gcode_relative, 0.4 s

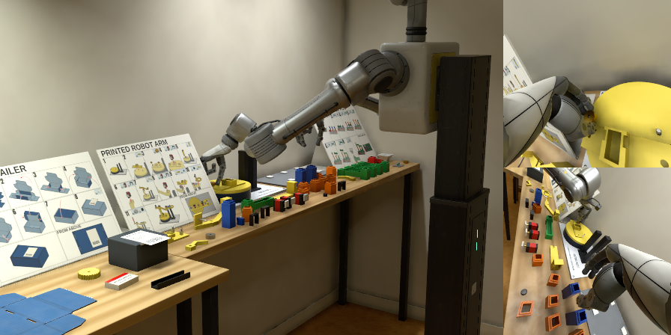R 527 -157 192, 0 0 -100, 67 75 0, 43, tips 14 21 134, 26 80 135, 7 80 135, -11 43 71. L 703 242 87, 0 1 -100, -78 -63 -1, 23, tips 15 -30 134, 26 -70 135, 7 -69 135, -11 -44 63. Base. Camera -759 2057 604, 57 -80 -20, -82 -58 0

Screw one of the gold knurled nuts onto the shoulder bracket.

T1 G91 G1 X0.1 Y0.7 Z0.0 A0.0 B0.0 C0.0 S43.0
T2 G91 G1 X-0.9 Y0.8 Z-1.2 A-0.2 B0.0 C-49.4 S21.9
